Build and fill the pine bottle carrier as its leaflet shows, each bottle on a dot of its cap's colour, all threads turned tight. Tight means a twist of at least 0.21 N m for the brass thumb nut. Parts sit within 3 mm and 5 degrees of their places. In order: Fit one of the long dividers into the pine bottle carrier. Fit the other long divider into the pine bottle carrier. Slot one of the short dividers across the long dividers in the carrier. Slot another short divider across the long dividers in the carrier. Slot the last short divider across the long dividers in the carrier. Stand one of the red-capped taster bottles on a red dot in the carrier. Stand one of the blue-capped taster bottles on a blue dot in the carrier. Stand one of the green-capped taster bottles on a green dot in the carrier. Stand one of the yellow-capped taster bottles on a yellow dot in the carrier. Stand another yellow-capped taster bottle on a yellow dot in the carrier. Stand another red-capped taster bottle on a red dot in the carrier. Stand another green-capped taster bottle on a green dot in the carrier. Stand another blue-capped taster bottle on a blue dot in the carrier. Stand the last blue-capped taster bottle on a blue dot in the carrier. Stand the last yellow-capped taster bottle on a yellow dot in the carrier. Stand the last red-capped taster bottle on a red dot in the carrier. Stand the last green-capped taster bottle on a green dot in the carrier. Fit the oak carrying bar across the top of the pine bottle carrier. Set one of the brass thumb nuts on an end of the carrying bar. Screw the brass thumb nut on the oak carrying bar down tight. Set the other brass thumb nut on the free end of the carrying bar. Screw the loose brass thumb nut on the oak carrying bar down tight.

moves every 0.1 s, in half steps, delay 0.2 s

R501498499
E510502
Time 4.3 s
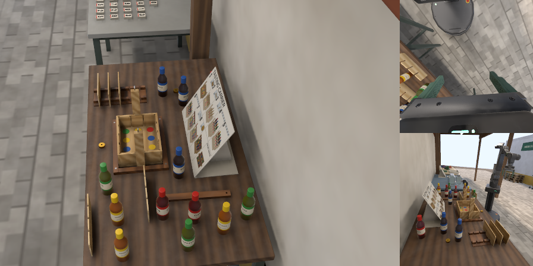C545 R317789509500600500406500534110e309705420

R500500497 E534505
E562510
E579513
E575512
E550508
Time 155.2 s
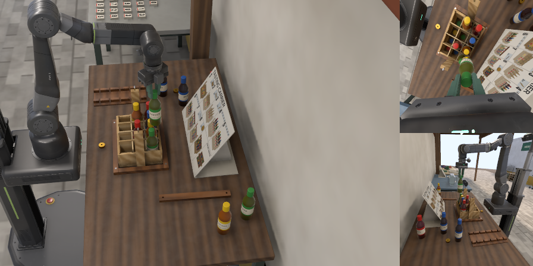C545 R463790591500600500574500567025e376704579

R427512561
R437524546
R457544530
R478566514
R494574503
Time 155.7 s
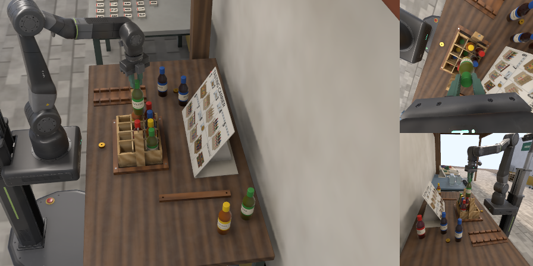C545 R446797606500600500574500567025e365702577

R500568500
R500548498
R498528498
R498512498
hold
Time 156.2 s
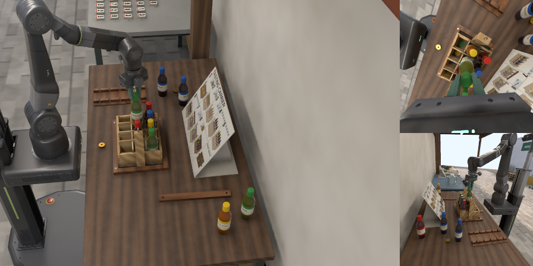C545 R445812607500600500574500567025e371703581

hold
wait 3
R500498498
R500500496
hold
hold
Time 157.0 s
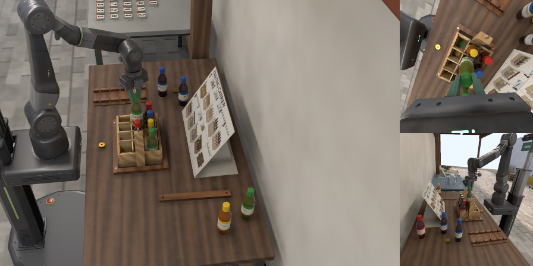C545 R445814606500600500574500567025e373703581

R498496500
hold
R498502500
R498510500498500500500
R498516498
R498520498
R500530500
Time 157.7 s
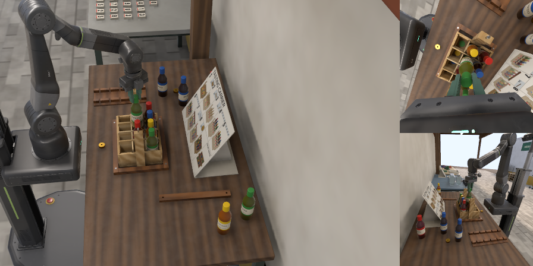C545 R445816606500600499574501567025e374704582

R500542500
R498554498
R498560498
R498554498
R498544500
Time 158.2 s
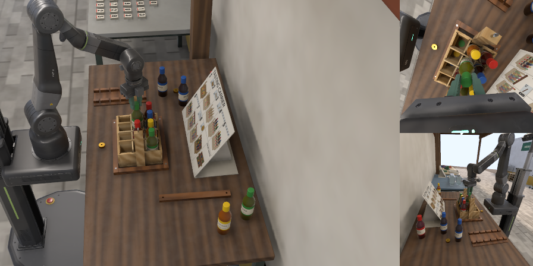C545 R445828606500600499574500567025e382706587

R498530500
R498514500
R498504498
hold
hold
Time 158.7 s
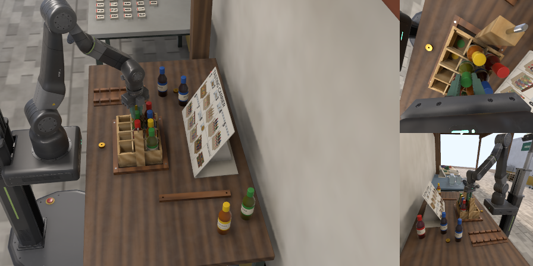C545 R445838606500600499574501567025e388708591

hold
R498500498500500500525
hold
hold
hold
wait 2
